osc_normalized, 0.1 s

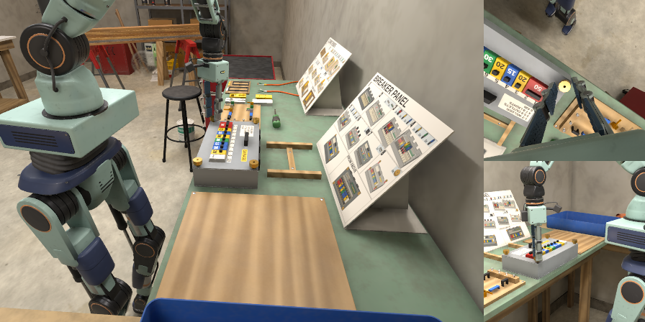R 283 334 94, -3 -4 -100, -85 53 0, 34. Base. Camera 580 -583 486, -17 83 -53, 98 21 1

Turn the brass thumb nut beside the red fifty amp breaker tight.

[0.000, 0.000, 0.000, 0.003, 0.005, 0.359, 0.50, 0.000, 0.000, 0.000]
